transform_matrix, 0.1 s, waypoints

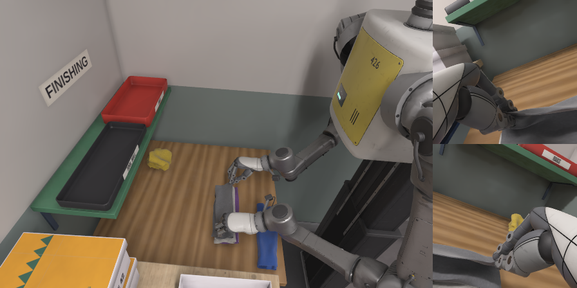R 391 -101 89, 45 15 -88, 88 -25 41, 0, tips 18 46 135, 26 53 136, 6 51 135, -11 51 131. L 422 103 67, 45 -15 -88, -89 -20 -42, 0, tips 17 -43 136, 27 -53 135, 6 -53 136, -11 -51 132. Base. Camera 437 574 885, 3 -75 -66, -100 -8 4
right matrix: 0.160 0.879 0.449 0.391 0.957 -0.249 0.147 -0.101 0.241 0.406 -0.882 0.089; gripper: 0.000; thumb: 0.018 0.046 0.135; index: 0.026 0.053 0.136; middle: 0.006 0.051 0.135; ring: -0.011 0.051 0.131
left matrix: 0.113 -0.887 0.449 0.422 -0.969 -0.199 -0.148 0.103 0.221 -0.418 -0.881 0.067; gripper: 0.000; thumb: 0.017 -0.043 0.136; index: 0.027 -0.053 0.135; middle: 0.006 -0.053 0.136; ring: -0.011 -0.051 0.132
base: 0.000 0.000 0.000

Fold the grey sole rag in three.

right matrix: 0.153 0.869 0.470 0.381 0.956 -0.250 0.151 -0.100 0.249 0.426 -0.870 0.077; thumb: 0.020 0.066 0.127; index: 0.022 0.042 0.130; middle: 0.006 0.047 0.132
left matrix: 0.110 -0.874 0.474 0.416 -0.968 -0.203 -0.149 0.103 0.226 -0.442 -0.868 0.064; thumb: 0.020 -0.065 0.127; index: 0.022 -0.042 0.131; middle: 0.006 -0.047 0.133
